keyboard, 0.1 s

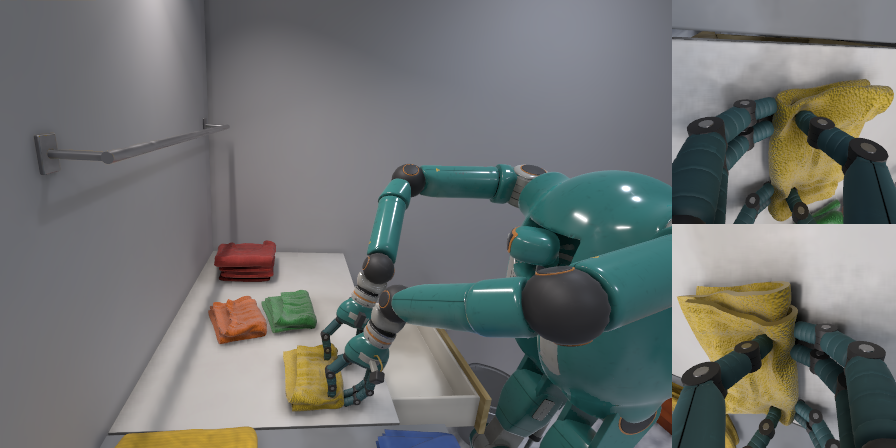R 34 554 748, -37 91 -17, 92 39 9, 15, tips 0 -18 146, 12 15 146, -12 13 148. L 47 554 630, -40 92 1, -91 -39 -11, 17, tips 0 19 146, 12 -14 147, -12 -16 147. Base. Camera 1356, 2 29 96, 100 -6 0

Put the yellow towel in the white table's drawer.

R> x15 index 0 -1 0 L> a1 r1 x16 thumb 0 3 1 index 0 1 0 middle 0 1 0
